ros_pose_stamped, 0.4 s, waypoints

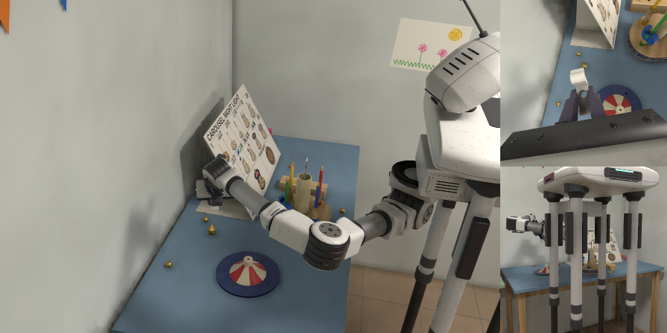R 803 -14 1057, 21 -54 -82, -93 -37 0, 19. Base. Camera 435 1162 1912, 19 -84 -51, -97 -23 3
pose: {position: {x: 0.8033, y: -0.0135, z: 1.0572}, orientation: {x: 0.789, y: -0.535, z: 0.251, w: 0.171}}
gripper: {position: 0.0193}
base: {forward: 0.0000, left: 0.0000, turn_left: 0.000}

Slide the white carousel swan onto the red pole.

pose: {position: {x: 0.7541, y: -0.0779, z: 1.1036}, orientation: {x: 0.806, y: -0.508, z: 0.255, w: 0.164}}
gripper: {position: 0.0013}
base: {forward: 0.0000, left: -0.0001, turn_left: 0.000}
